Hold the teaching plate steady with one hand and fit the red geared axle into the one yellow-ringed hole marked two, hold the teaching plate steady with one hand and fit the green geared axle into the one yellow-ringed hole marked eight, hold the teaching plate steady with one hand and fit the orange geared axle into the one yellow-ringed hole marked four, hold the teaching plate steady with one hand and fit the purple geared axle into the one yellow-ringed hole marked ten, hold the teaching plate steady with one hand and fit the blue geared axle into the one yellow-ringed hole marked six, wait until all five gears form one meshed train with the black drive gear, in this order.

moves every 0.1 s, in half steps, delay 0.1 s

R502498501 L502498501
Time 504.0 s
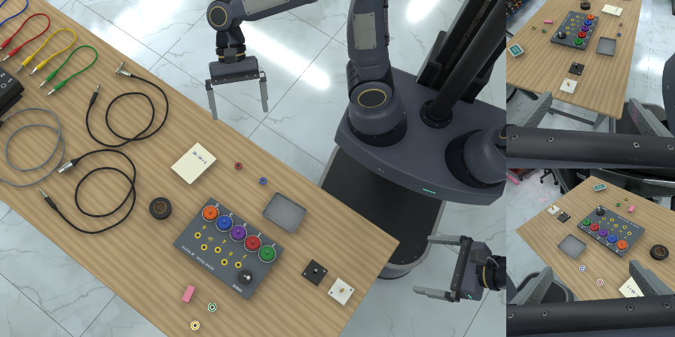C567 R497772406515568428402503483110e556693445 L597779319432568527539502592110e678697355

B498495495
B494483482
B489468468
L495498508 B486457457
B485455455
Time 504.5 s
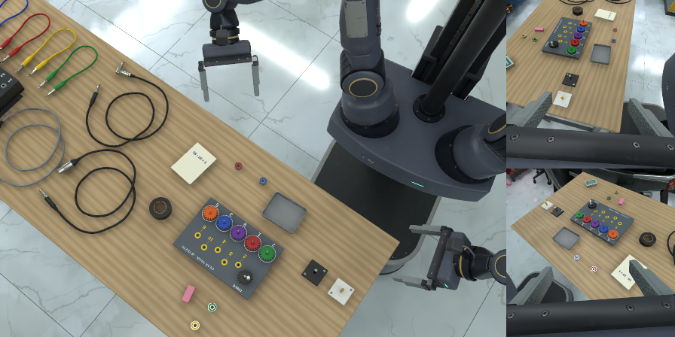C567 R490772422510568428401503489110e552693455 L583779328434568532545502589110e669697358

B486459459
B490472472
B496488487
hold
hold
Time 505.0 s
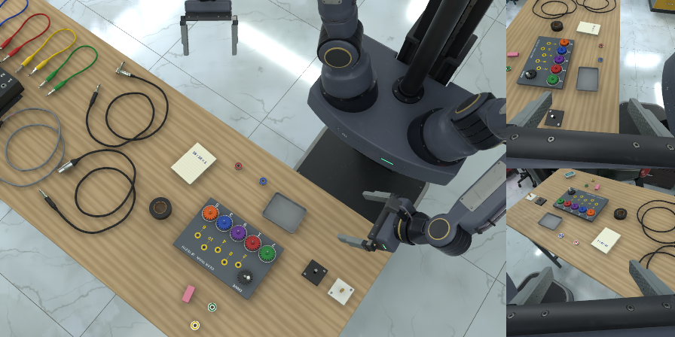C567 R478772449502568427400503500110e543693477 L561779345438568538554503584110e648697367

hold
hold
hold
hold
hold
R504502491 L496500498500498500500
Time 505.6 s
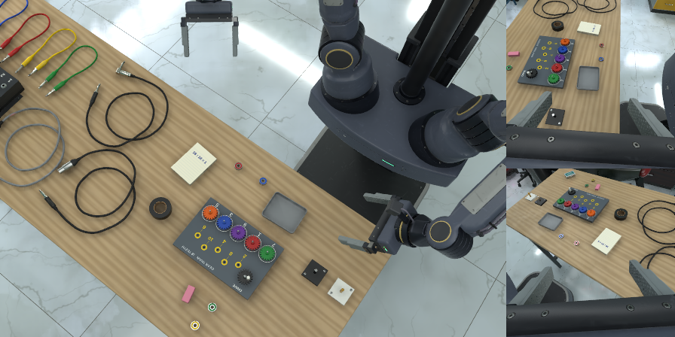C567 R478772448502568427400503500110e543693477 L562779345438568538554502584110e648697367

R504504477502500501480 L492504494500496500460
R506510459 L482510487499494497460
R508516440504500502500 L472514480499492497460
R508522420504500500500 L457520474499490497500
R510524406506500501500 L449524468500486496460
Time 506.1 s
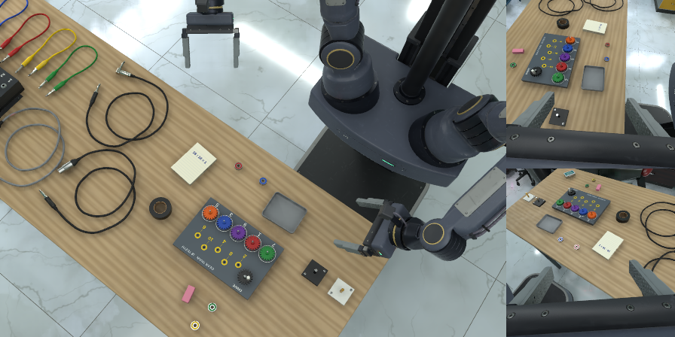C567 R479775439502569428400503500103e544692477 L557781342437569536551502586096e644698365

R510526401505502502500 L443528465500482496460
R510526401505502502500 L440530464498482495460
R511526399506500501500 L437530460498482495460
R510526401506500501500 L437530460498482495462
R510526401505502502500 L439530461498480495500
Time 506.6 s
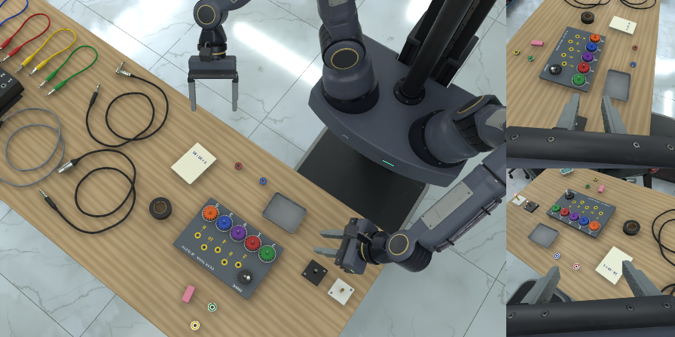C567 R481782412502574432400502500090e539694477 L541789332436573526537500593024e630704358

R511526399505502502500 L439530461498482495500
R511528399504500502500 L437532460497482497500
R510528401504500502500 L439534461497482497500
R510528401506500501500 L440532462498480495500
R511530399506500501500 L440532462498482495500
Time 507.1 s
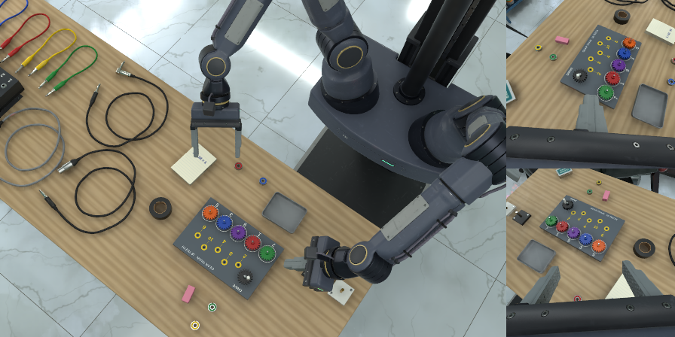C567 R483790385500577436400501500090e523699471 L523798321437576514521500598000e613712354

R510532401505502502500 L444532464500482496500
R510530406505502502500 L450528466500484496500
R509526416 L458522472499488497500
R507522431504500502500 L470518480498490499500
R505514454 L482510487498492499500
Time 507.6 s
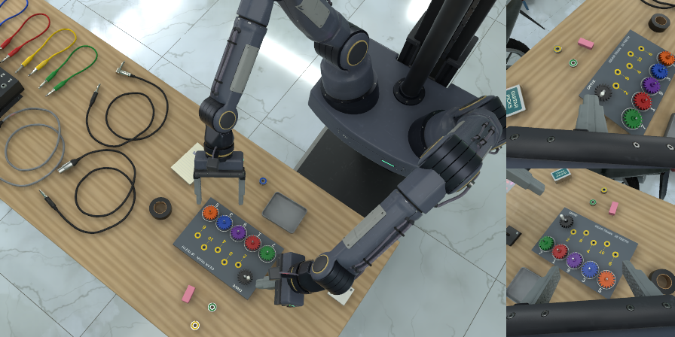C567 R485799358500580440400500501090e512706451 L508807312439579504506499600000e597724354

R506508472502500501500 L488506492
R502502490 L495502498498498499500
hold
R502498501
hold
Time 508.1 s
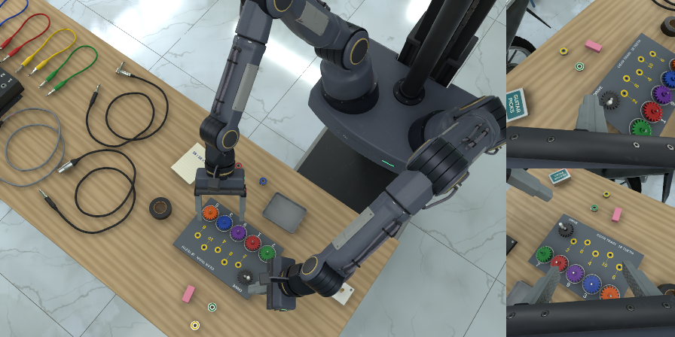C567 R486801351499581442400500501090e512708444 L504809309440580501502500600000e593727355

hold
hold
L504498502
R504496502 L505496502
hold
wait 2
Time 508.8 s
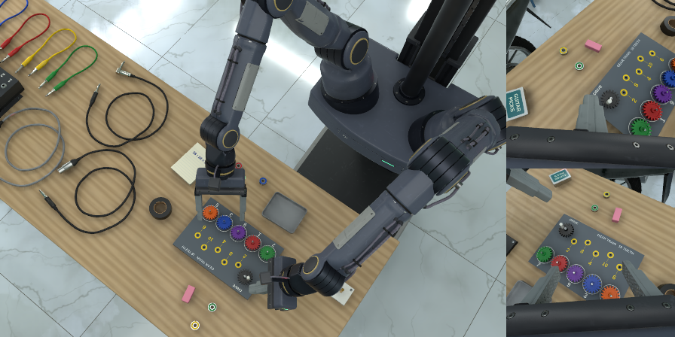C567 R486801351499581442400500501090e512708444 L505808310440580501502500600000e594726355

R510504498500500500460 L497508501
R520510494500500500460 L495520502
R537520486500500500460 L489536504
R556528479500500500460 L485548504
R567534473500502500460 L485554504502500501500
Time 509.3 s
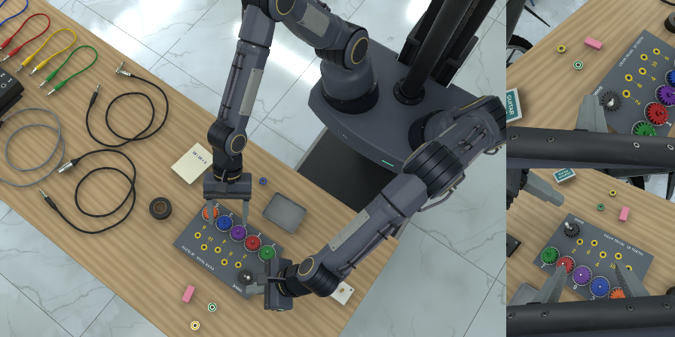C567 R492805348500581442400500501063e513708441 L503815310440580501502500600000e592729354

R569538474499502502463 L491550500
R556542479 L497536501
R539544487 L499522502
R520538496 L501514503
R507526499 L504510502
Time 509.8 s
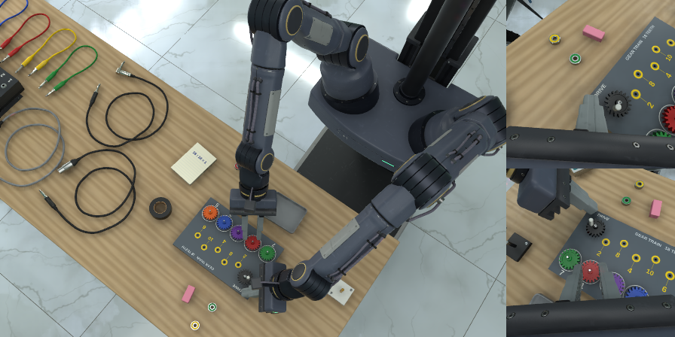C567 R505816343499581442400499502019e516710430 L500825310440580502502500600000e588737351

R502512501 L504506502
hold
hold
hold
R500506500
R500514500
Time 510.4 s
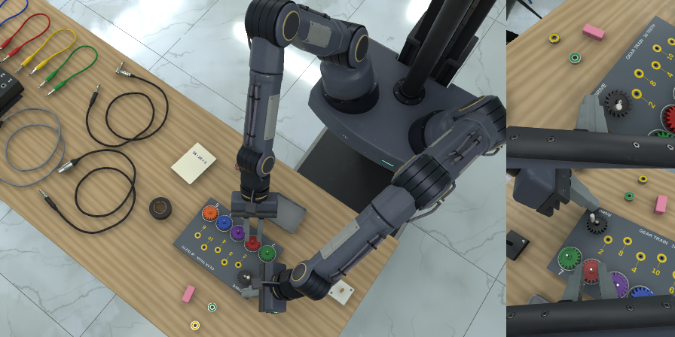C567 R506819343499581442400500502019e514712428 L500826310439579501502500600000e589738351

R502518501503500499500
R503516499
R503508499
hold
hold
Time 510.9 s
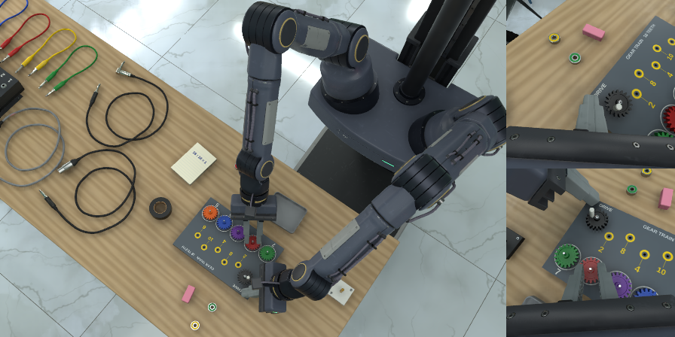C567 R506823342499582443400500502019e513714426 L500826310439579502502500600000e589738351

R502498501500500500481
hold
hold
hold
hold
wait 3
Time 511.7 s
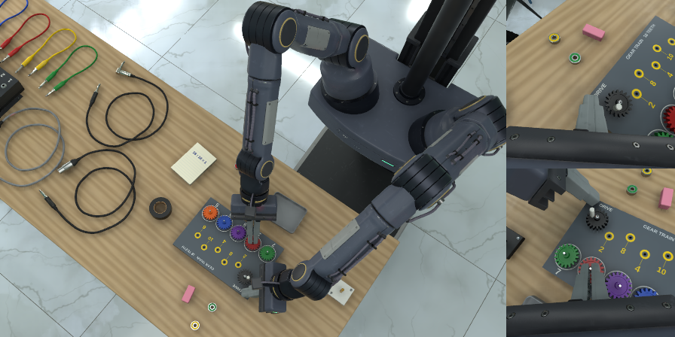C567 R506823342499582443400500502002e513714426 L500826310439579502502500600000e589738351

R502494501
R502486501
R502478501
R500470500
R495462496
R491458485e506490511
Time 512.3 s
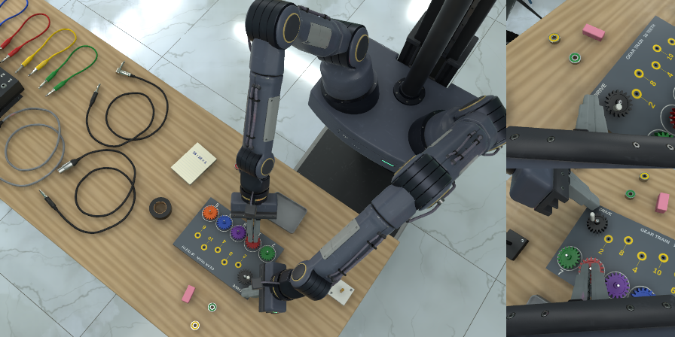C567 R505819342499582443400500502002e515712428 L500826310439579502502500600000e589738351

R480468467e498504495
R468484450e495520473
R469500447e491528463
R472510454497500501500
R482520472
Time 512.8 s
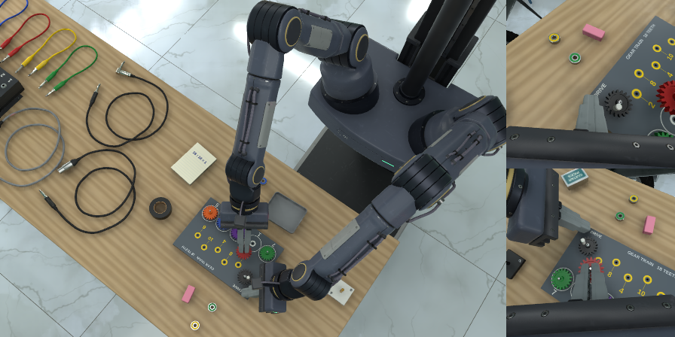C567 R499813333499582443400500502002e515714424 L500826310439579502502500600000e589738351

R492526488
R499522497
R500514500
hold
R502500501
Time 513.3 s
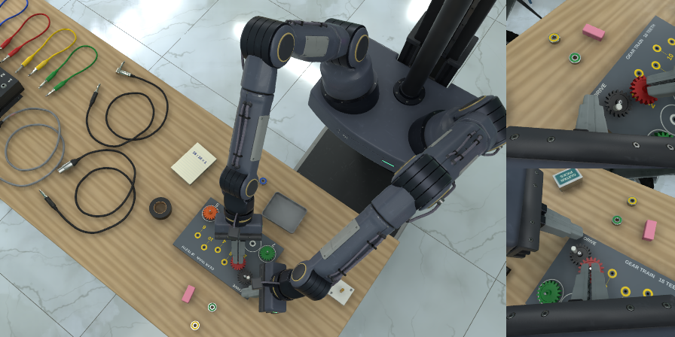C567 R496818329499581442400500502002e512719420 L500826310439579502502500600000e589737351

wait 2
R502500501
R502504501
R502506501
R502508501
R501508503
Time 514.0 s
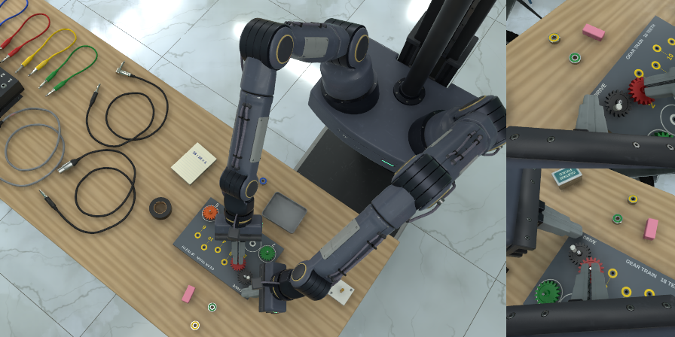C567 R496820329499581442400500502002e512719420 L500826310439579502502500600000e589737351

R501506503
R502506501
R502506501
R502506501
R502506501
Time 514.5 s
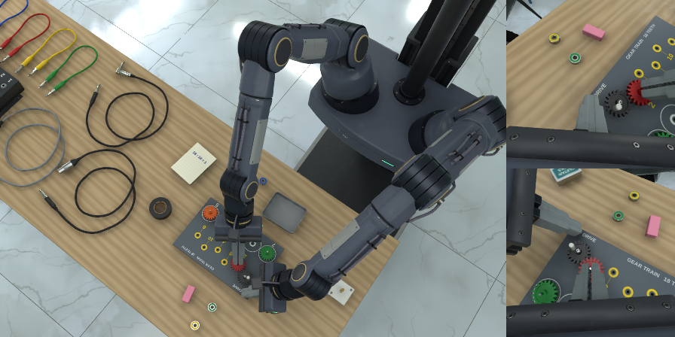C567 R496822329499581442400500502002e511721419 L500826310439579502502500600000e589737351

hold
hold
R502500501500500500517
hold
hold
hold
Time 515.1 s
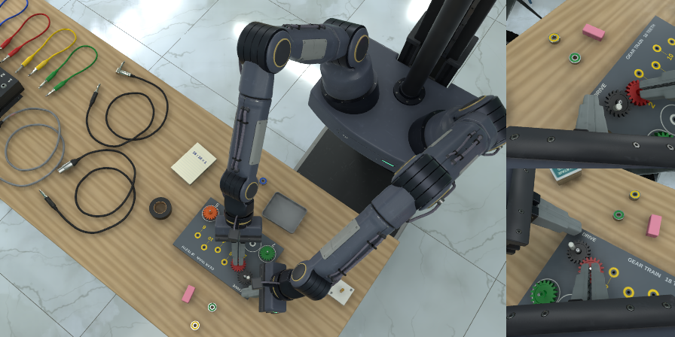C567 R496823329499581442400500502008e510721419 L500826310439579502502500600000e589737351

hold
hold
R502488501
R504478502
R511466505
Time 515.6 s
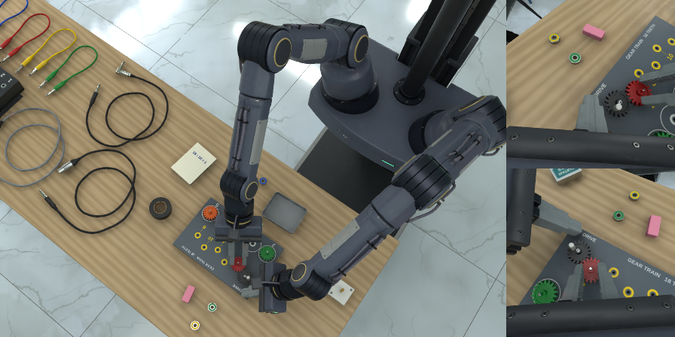C567 R496821329499581442400500502019e511721419 L500826310439579502502500600000e589737351

R524460509500498500500
R553470520
R573488529
R573500529
R557508524
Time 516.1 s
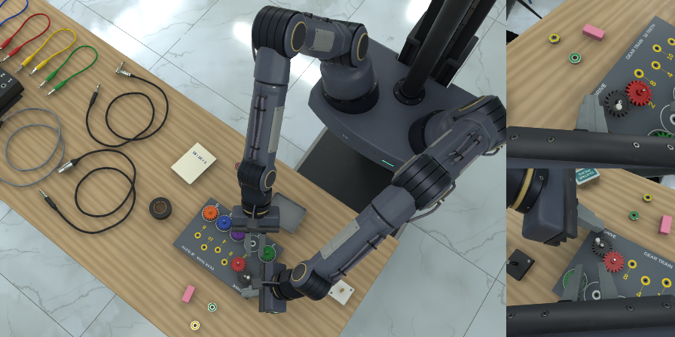C567 R509815333500581442400500501019e518713422 L500826310439579502502500600000e589738351

R537514515
R516516507
R505510502
hold
hold
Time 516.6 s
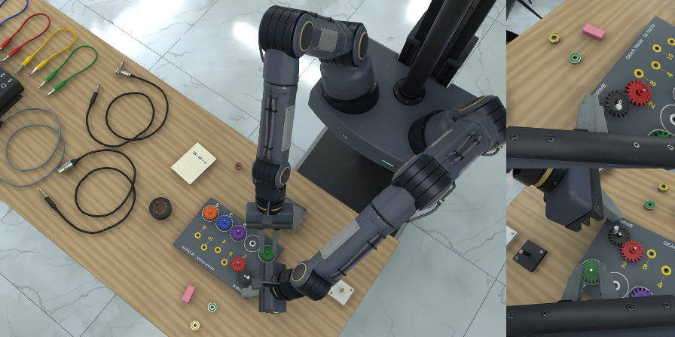C567 R515818336499581442400500501019e521711421 L500826310439579502502500600000e589738351

hold
R499508502
R499516502
R502518501
R502516501
R502510501
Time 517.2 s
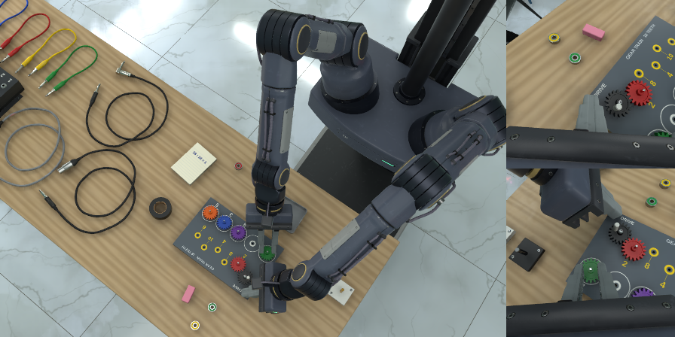C567 R515821336500581442400500501019e520713420 L500826310439579502502500600000e589738351

hold
hold
R502498501500498500481
hold
hold
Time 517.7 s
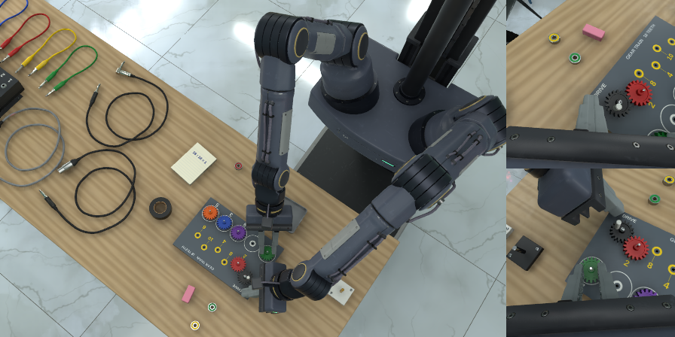C567 R515823336500581442400500500019e519714419 L500826310439579502502500600000e589738351

hold
hold
hold
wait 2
R502494501
R502488501
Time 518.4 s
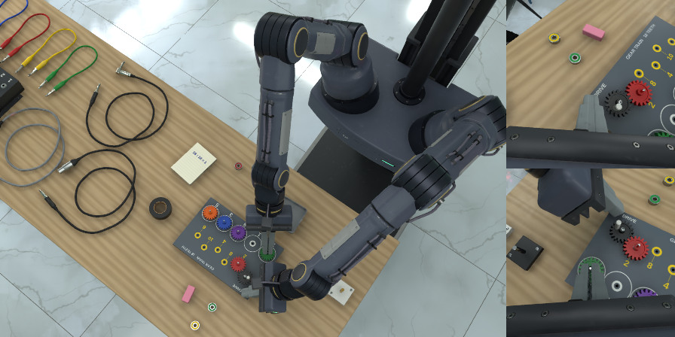C567 R515823336500581442400500500002e519714419 L500826310439579502502500600000e589738351

R502478501
R499470502
R491462500500502500500
R482458496
R458468490500502500500
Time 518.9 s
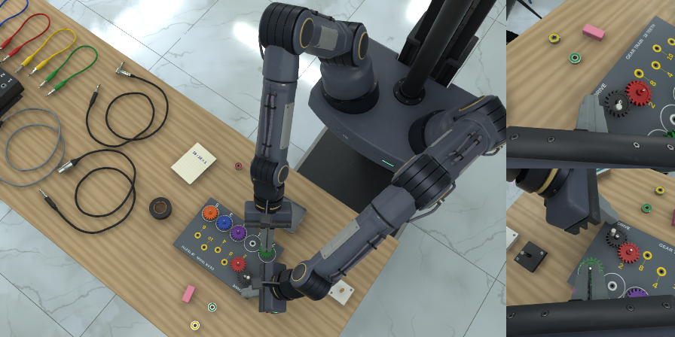C567 R514815336500581442400500501002e521710422 L500826310439579502502500600000e589738351

R433484487
R421494486500502500500e459528503
R422498484499504502500e458532501
R428504485e462532496
R440512488
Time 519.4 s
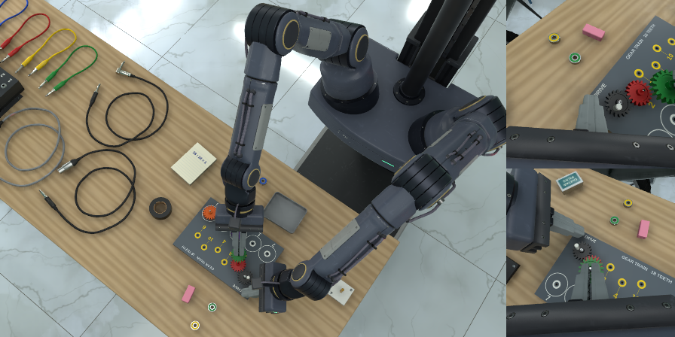C567 R495812332498581442400500503002e514714425 L500826310439579502502500600000e589738351

R461520493
R484528497500502500500
R496524500
R502512501
R504504502
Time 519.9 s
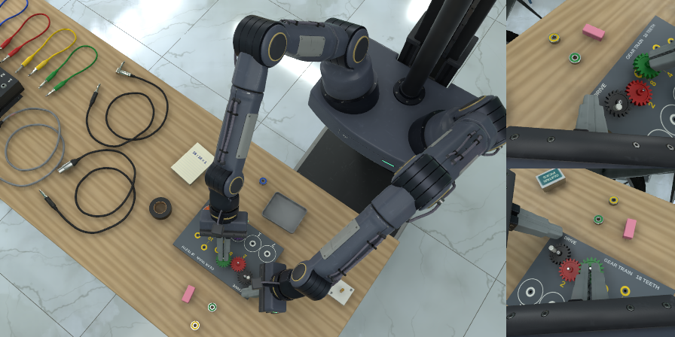C567 R487818330498581442400500504002e508720422 L500826310439579502502500600000e589737351

hold
hold
hold
R502500501500498500500
R503504499500496500500
R500508500
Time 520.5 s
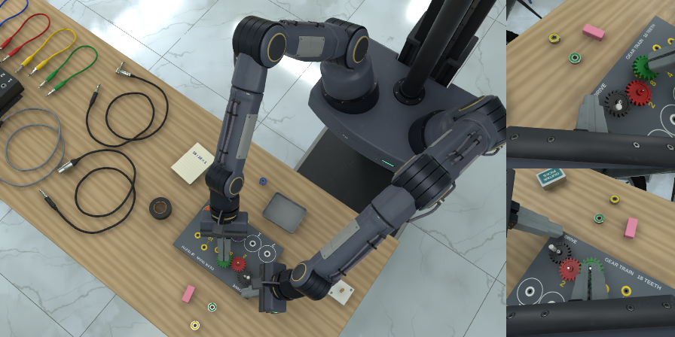C567 R488819330498581442400500503002e508721422 L500826310439579502502500600000e589737351

R500508500
R500504500500498500500
R501502503
R501502503499494502500
R500500500499492502500
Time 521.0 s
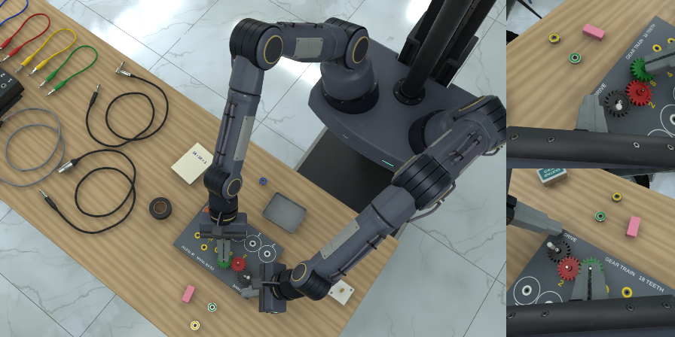C567 R487821330499581442400500501002e506723422 L500826310439579502502500600000e589737351

R500500500500492500500
R502500501500492500500
R502504501
R502506501500498500500
R502506501
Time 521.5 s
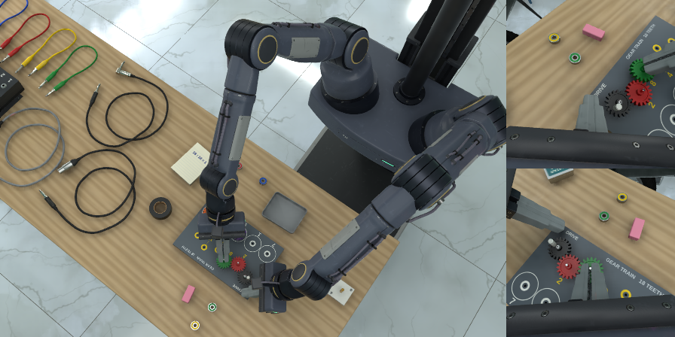C567 R487822330503581442400500494003e504725423 L500826310439579502502500600000e589737351

R502506501
hold
hold
R502500501500500500517
hold
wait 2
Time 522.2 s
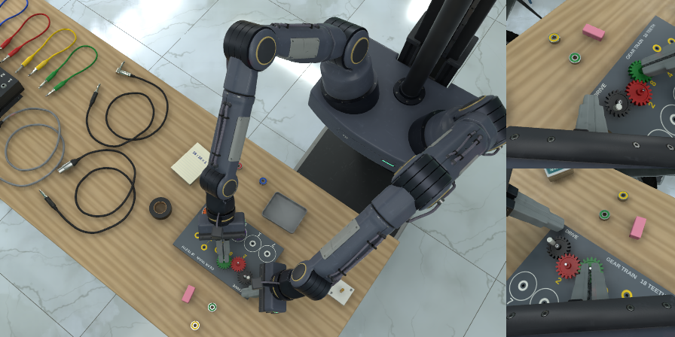C567 R487823330503581442400500494003e503726423 L500826310439579502502500600000e589737351

hold
hold
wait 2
R502488501
R501476503
R498464514500506500500
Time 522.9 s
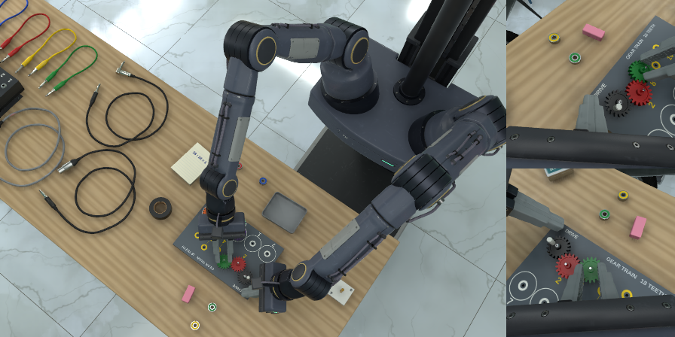C567 R487822330503581442400500494020e503725423 L500826310439579502502500600000e589737351

R491460533500512500500
R483472561500516500500
R475490583502518501500
R473498593502520501500
R472498595500520500500
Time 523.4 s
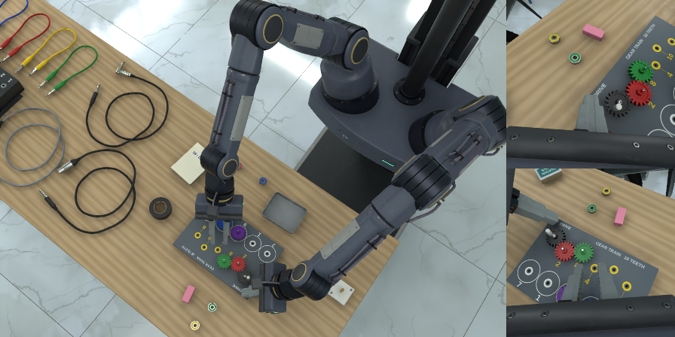C567 R484815342497581442400500505020e507716432 L500826310439579502502500600000e589737351

R475502585500518500500
R481508566501514498500
R490514542
R496516518502502501500
R500510504
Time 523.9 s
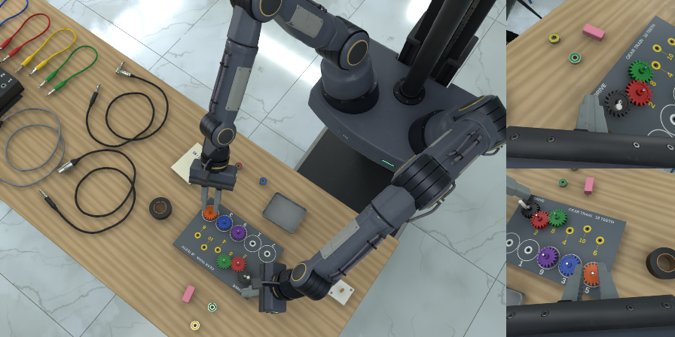C567 R478817362489582443402500519020e506712445 L500826310439579501502500600000e589738351

hold
hold
hold
R502508501
R502516501
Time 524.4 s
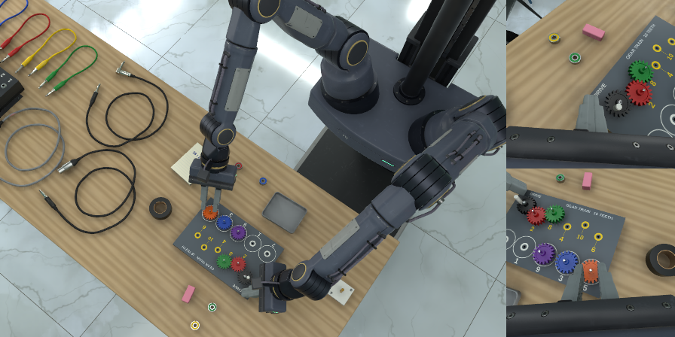C567 R477818363489582444402500519020e506712445 L500826310439579502502500600000e589738351

R504518500
R504516500
R502510501
hold
hold
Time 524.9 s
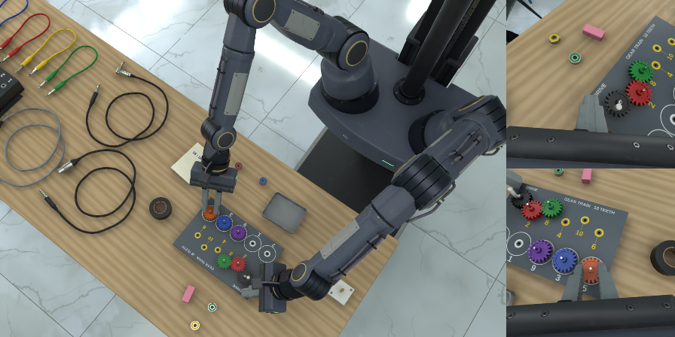C567 R478823363489582444402500519020e503715443 L500826310439579502502500600000e589737351

R502498501498500499480
hold
hold
hold
hold
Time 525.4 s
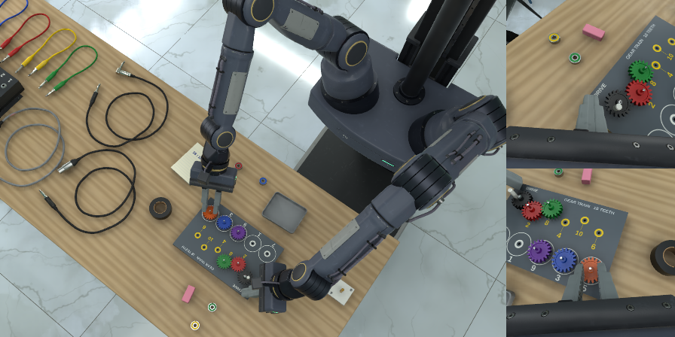C567 R478823363489582443402500519011e503715444 L500826310439579501502500600000e589737351

hold
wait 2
R502494501
R502488501
R503478499
R503468499
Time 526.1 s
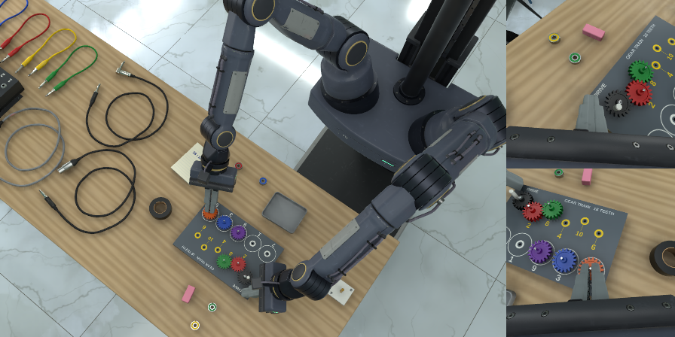C567 R477822363489582443402500519003e503715444 L500826310439579502502500600000e589737351

R503460493500502500500
R506460483500504500500
R511468461501504503500
R516482441502504501500e524498447
R520492428500506500500
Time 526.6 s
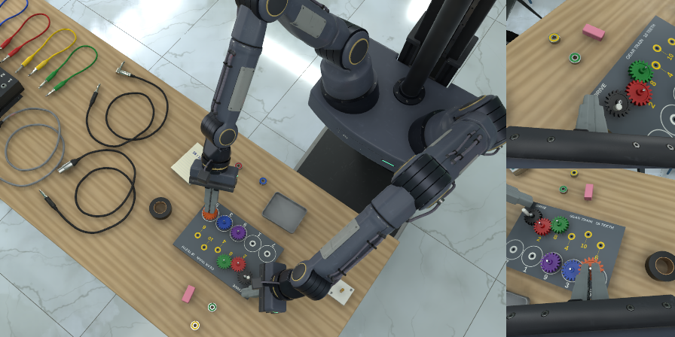C567 R479813358487582444402500522003e510709441 L500826310439579501502500600000e589738351

R521498426499506502500
R519504434499504502500
R514510445500504500500
R509520467
R506526487
